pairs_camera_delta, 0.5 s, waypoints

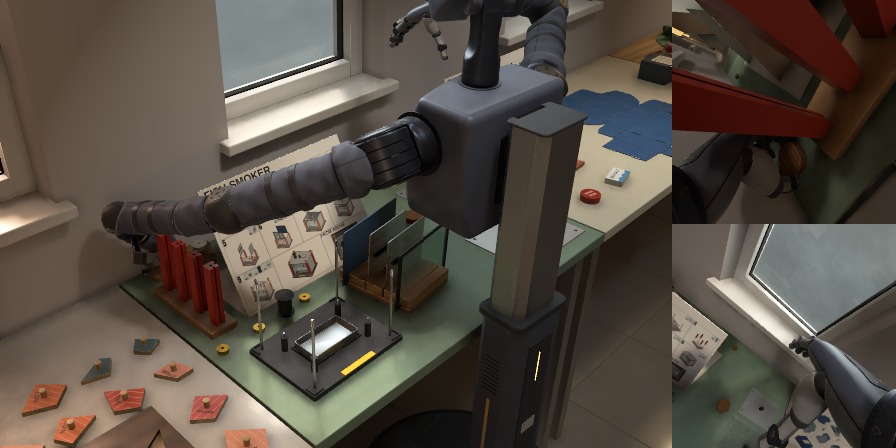R 196 -409 1791, 1 85 53, -75 -34 56, 96, tips 15 -26 114, 21 121 115, 4 121 116, -13 121 112, -29 118 92. L -423 109 1813, -24 67 70, -87 17 -47, 29, tips 15 -16 124, 15 -77 125, 6 -43 71, -10 -40 64, -21 -40 57. Base. Camera 1062, -1 -85 -53

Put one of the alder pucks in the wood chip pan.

R: thumb thumb_x=+0 thumb_y=-1 thumb_z=-1 middle middle_x=+0 middle_y=+1 middle_z=+0 ring ring_x=+0 ring_y=+1 ring_z=+0 little little_x=+1 little_y=+0 little_z=+1 | L: position x=+0 y=-10 z=-6 grip=-21 thumb thumb_x=+1 thumb_y=-10 thumb_z=-1 index index_x=+1 index_y=+10 index_z=-1 middle middle_x=+0 middle_y=+0 middle_z=-6 ring ring_x=+0 ring_y=-1 ring_z=-6 little little_x=+0 little_y=-1 little_z=-4
